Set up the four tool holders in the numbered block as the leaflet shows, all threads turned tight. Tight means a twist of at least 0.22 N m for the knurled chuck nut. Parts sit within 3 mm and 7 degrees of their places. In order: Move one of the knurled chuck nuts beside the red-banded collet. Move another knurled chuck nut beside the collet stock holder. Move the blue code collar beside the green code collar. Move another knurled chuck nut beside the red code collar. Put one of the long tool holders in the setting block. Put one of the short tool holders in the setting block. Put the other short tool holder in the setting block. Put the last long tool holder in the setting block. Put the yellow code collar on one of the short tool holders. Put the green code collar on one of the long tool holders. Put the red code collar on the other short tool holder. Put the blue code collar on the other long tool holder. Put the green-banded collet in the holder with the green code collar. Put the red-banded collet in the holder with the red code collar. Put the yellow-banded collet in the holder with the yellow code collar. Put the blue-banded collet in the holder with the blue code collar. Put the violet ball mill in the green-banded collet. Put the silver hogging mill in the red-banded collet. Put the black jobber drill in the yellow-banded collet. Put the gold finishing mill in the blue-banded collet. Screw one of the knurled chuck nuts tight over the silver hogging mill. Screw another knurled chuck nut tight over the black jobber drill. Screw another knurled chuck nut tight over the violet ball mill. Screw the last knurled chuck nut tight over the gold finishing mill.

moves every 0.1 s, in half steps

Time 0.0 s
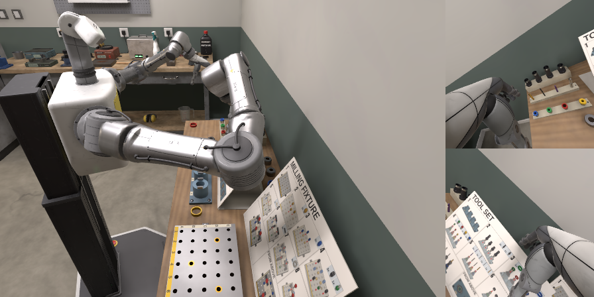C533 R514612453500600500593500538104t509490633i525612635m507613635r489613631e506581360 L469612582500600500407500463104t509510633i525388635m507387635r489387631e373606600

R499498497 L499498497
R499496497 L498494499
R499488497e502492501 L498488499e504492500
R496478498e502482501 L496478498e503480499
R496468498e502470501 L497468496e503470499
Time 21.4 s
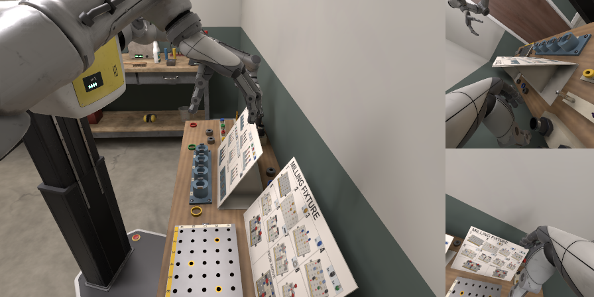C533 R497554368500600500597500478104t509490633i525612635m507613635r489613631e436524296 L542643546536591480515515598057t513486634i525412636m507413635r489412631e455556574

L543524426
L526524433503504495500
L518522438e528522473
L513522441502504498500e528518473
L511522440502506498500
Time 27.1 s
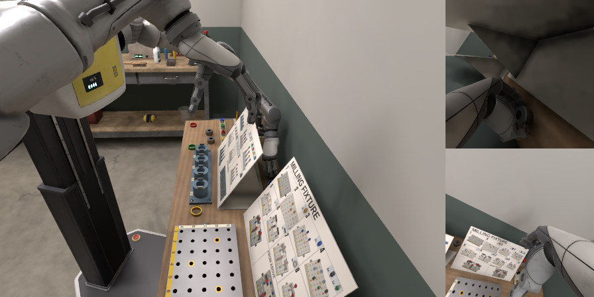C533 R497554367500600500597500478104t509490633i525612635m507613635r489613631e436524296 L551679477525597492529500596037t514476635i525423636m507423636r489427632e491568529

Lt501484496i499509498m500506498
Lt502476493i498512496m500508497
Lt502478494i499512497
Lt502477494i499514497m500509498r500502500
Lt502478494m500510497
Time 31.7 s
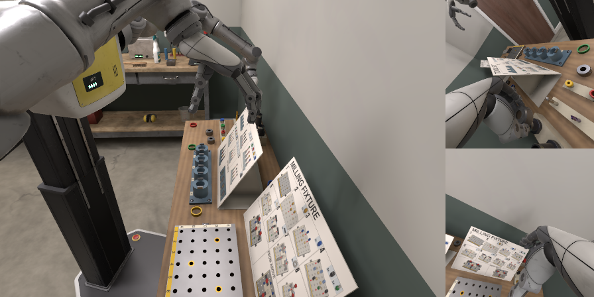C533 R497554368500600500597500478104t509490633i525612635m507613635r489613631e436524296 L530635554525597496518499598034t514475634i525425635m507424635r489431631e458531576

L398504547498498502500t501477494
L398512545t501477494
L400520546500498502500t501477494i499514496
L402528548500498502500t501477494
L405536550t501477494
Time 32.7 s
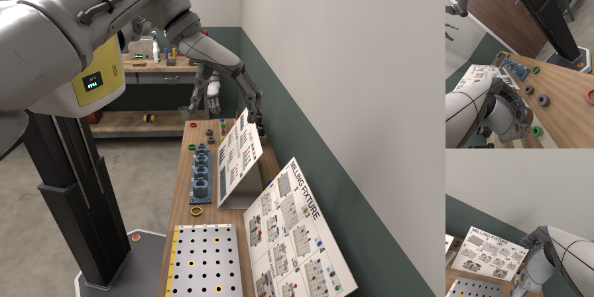C533 R497554368500600500597500478104t509490633i525612635m507613635r489613631e436524296 L483653582525597496513500599034t514475634i526425635m507424635r489431631e434533586

L444582539502498500500t501477494e459594507
L460588527502498498500t501477494e463602498
L476578514t501477494e472592490
L488562504t501477494e488578488
L498542498t501477494e496554488
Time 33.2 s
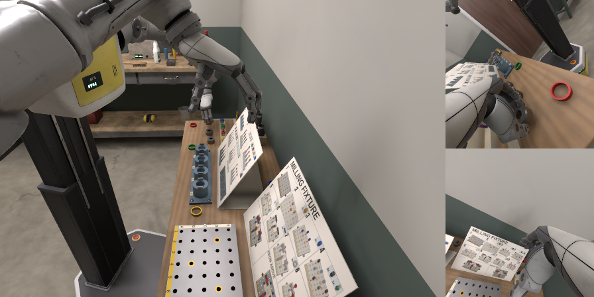C533 R497554368500600500597500478104t509490633i525612635m507613635r489613631e436524296 L474674589526597496512501599034t514475634i526425635m507424635r489431631e426556585

L500524498t501477494e499536492
L500512498t501477494e495524495
L498506498t501477494e495516497
L498502498t501477494e500510498
Lt501477494e504506499
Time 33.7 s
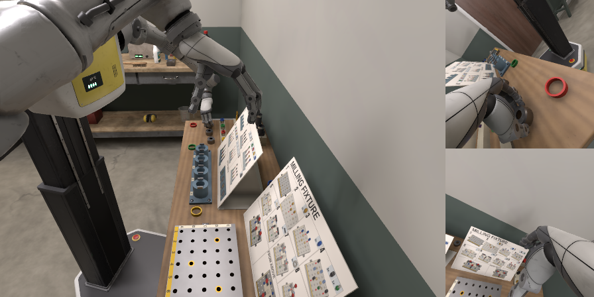C533 R497554368500600500597500478104t509490633i525612635m507613635r489613631e436524296 L474679589526597497512500599034t514475634i526425635m507424635r489431631e424562584

Lt501477494
Lt501477494
Lt501477494
Lt501477494
Lt501477494
L497496496t501477494
Lt501477494
Lt501477494
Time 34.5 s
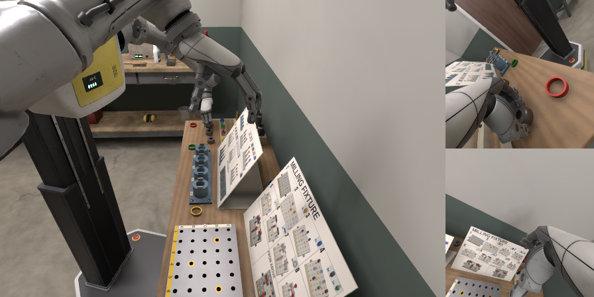C533 R497554368500600500597500478104t509490633i525612635m507613635r489613631e436524296 L474679589526597497512500599034t514475634i526425635m507424635r489431631e424561584

Lt501477494
Lt501477494
Lt500488498i499507499m500504499
L498498498500498500500t500499500i500501500m500501500e496508499
Lt500501500i500499500m500499500r500499500e494508499
L498496498500498500500
Li500499500m500499500r500498500
L498494500t500500499i500499500m500499500r500498500
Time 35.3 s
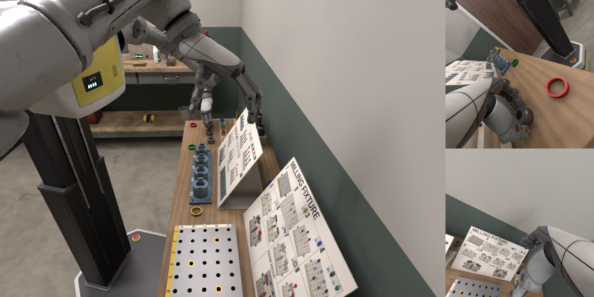C533 R497554368500600500597500478104t509490633i525612635m507613635r489613631e436524296 L474678589526597497511500599038t514477634i526423636m507423636r489430631e423562584

L500480498t499504500i500495500m500495500r500494500e486492504
L503454493t499508500i499492500m500492500r500488500e474476512
L516430483t499509500i499491500m500491500r500484500e472458517
L536416470500502500500t499506500
L552414457t500502500
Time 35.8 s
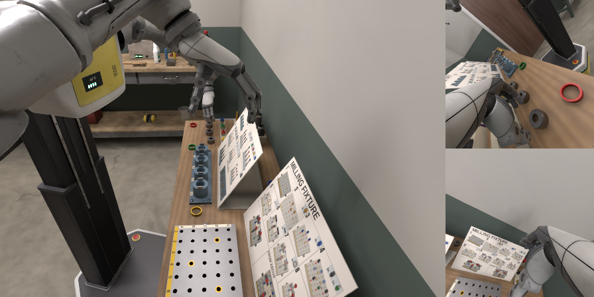C533 R496554368500600500597500478104t509490633i525612635m507613635r489613631e436524296 L478666586525597498511499599056t513486634i525413636m507413636r489413632e419553587

L565420449498504500500r500499500
L572426444498504500500
L576432441498504502500
L578436443498504500500e543476493
L580440445498504500500
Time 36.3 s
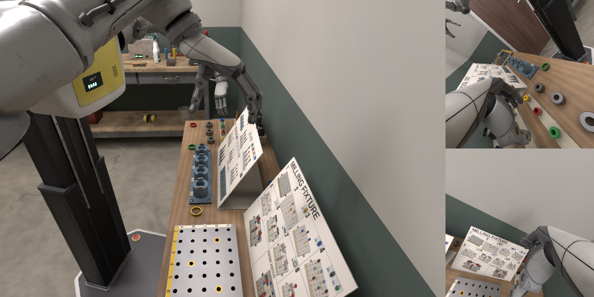C533 R497555368500600500597500478104t509490633i525612635m507613635r489613631e436524296 L495649573524597497514500599057t513486634i525413636m507412636r489412632e427542587

L586446446498504502500
L591454449498506502500
L597462450
L600470452500504500500
L597482450500504500500e581548463
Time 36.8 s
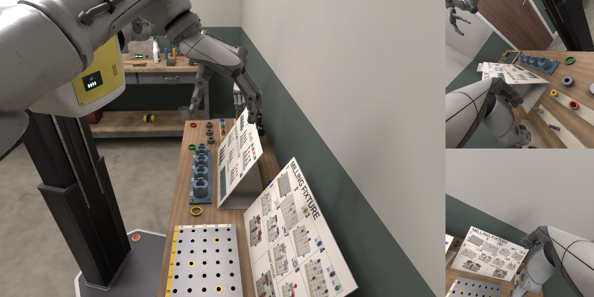C533 R497554368500600500597500478104t509490633i525612635m507613635r489613631e436523296 L522637558522597494519502598057t513486634i525413636m507412636r489412632e442548582

L596492444500504498500e582548454
L589506435501504494500e575548451
L575518427503504491500
L555528424504502489500
L538530431504502489500
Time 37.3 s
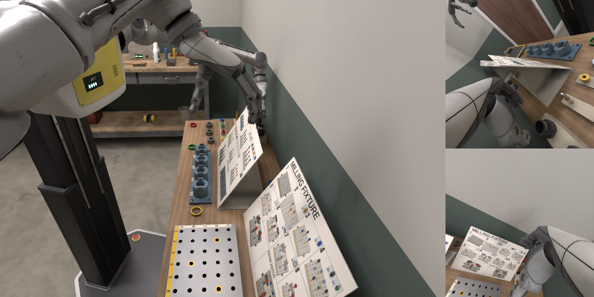C533 R497555368500600500597500478104t509490633i525612635m507613635r489613631e436524296 L544640541525597494522500597057t513486634i525413636m507412636r489412632e459560571

L524530435504502489500
L517532441502502489500
L513532439502502489500
L509530442503502491500
L507530440503504491500
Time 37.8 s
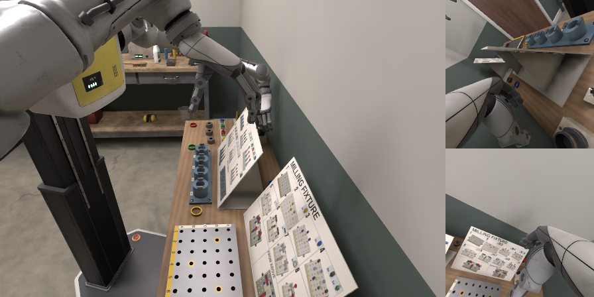C533 R497554368500600500597500478104t509490633i525612635m507613635r489613631e436523296 L550648525533594496524495597057t513486634i525413636m507412636r489412632e462567565

L505530441503506491500e517522477
L503528441503506493500
L501526441501508494500
L501526441501508496500
L501526443501508496500
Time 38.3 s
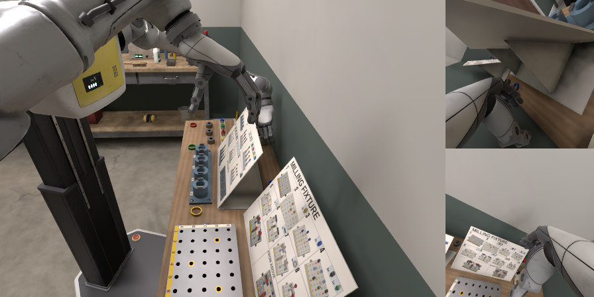C533 R497554368500600500597500478104t509490633i525612635m507613635r489613631e436524296 L551656510537593496530492595057t513486634i525413636m507412636r489412632e466573559

L499522443502508498500
L497522442502510498500
L499518441500510498500
L497518444500508500500
L497516442500506500500
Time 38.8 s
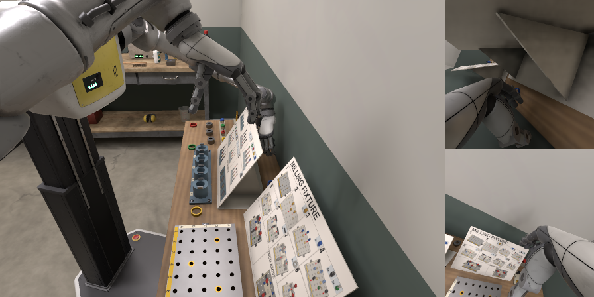C533 R497554367500600500597500478104t509490633i525612635m507613635r489613631e436524296 L551663495538592494537491592057t513486634i525413636m507412636r489412632e470579551

L497514442500506500500
L497510444e523510466
L497508442500502502500
L497506442500500502500
L496504440499498504500
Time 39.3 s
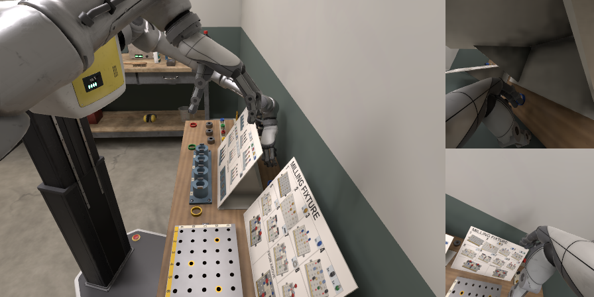C533 R497554367500600500597500478104t509490633i525612635m507613635r489613631e436524296 L551666480537593493540491591057t513486634i525413636m507412636r489412632e474582543

L497502442499494504500
L497502442499492506500
L497500444499490508500
L498498450500488510500
L497498458500486512500
